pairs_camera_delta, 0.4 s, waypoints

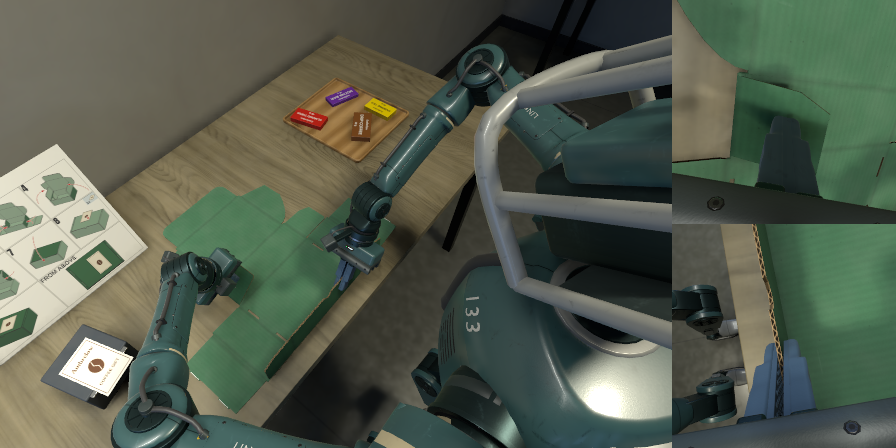R 12 127 892, -27 81 52, -79 -50 37, 3. L -232 122 923, 16 17 97, 61 -79 4, 0. Base. Camera 863, -2 -58 -81

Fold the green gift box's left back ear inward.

R: position x=+1 y=+4 z=+4 rotation rx=+0.3 ry=+0.4 rz=-1.0 grip=-2 | L: position x=+11 y=+0 z=+27 rotation rx=-5.0 ry=-4.1 rz=+1.5 | base forward=+0 left=+0 turn_left=+0.0
